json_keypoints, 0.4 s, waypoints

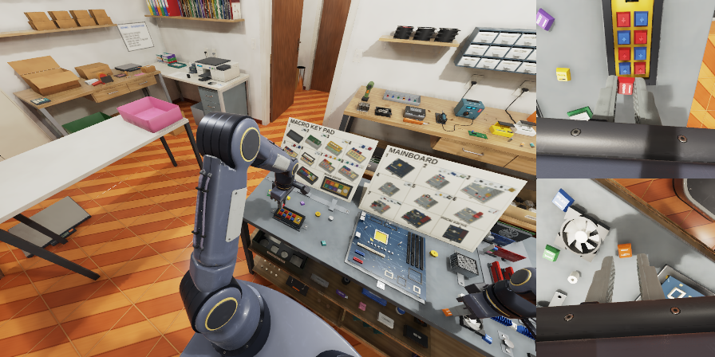R 399 -397 56, 0 0 -100, -59 81 0, 24. L 469 221 69, 0 0 -100, -99 13 0, 17. Base. Camera 43 40 695, 60 35 -71, 50 -86 0
{"right": {"points": [399.7, -396.8, 175.9, 412.5, -414.5, 55.9, 386.5, -379.2, 55.9]}, "left": {"points": [469.6, 221.2, 189.1, 450.8, 223.6, 69.2, 487.4, 218.9, 69.0]}, "base": [0.0, 0.0, 0.000]}

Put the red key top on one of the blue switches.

{"right": {"points": [400.4, -396.1, 175.7, 413.1, -413.7, 55.7, 387.1, -378.4, 55.7]}, "left": {"points": [469.5, 216.8, 177.1, 459.4, 217.0, 57.1, 479.4, 216.7, 57.1]}, "base": [1.0, -0.6, 0.000]}
